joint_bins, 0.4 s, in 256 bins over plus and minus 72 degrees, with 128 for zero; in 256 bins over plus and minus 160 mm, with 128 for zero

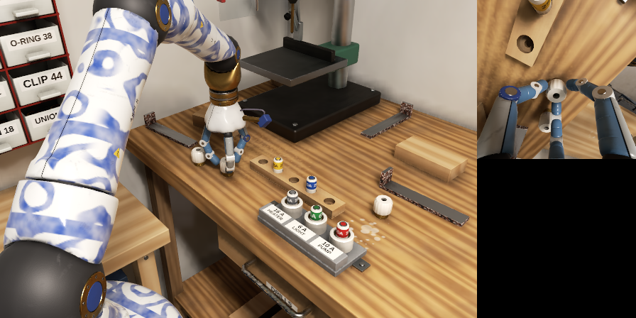R joints -17 48 -6 75 6 58 -150, 608 132 915, -1 0 -100, -94 35 1, 36, tips 0 -25 147, 23 13 147, -23 13 147. Torso joints 551. Base. Camera -102 -328 1445, 73 44 -53, 50 -87 -4

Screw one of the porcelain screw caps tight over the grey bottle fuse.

128 128 128 128 128 128 128 29 128 132 127 125 126 127 131 126 127 128 128 128 128
